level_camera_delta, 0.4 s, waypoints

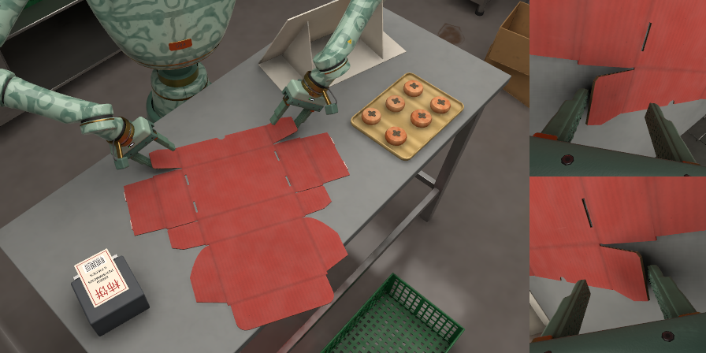R -271 1072 849, 53 83 18, -79 55 -26, 65. L 53 1070 957, -52 83 -18, -79 -56 -27, 65. Base. Camera 1113, 0 81 59, 100 0 0

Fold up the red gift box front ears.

R540470510498500505500 L460460490501500495500
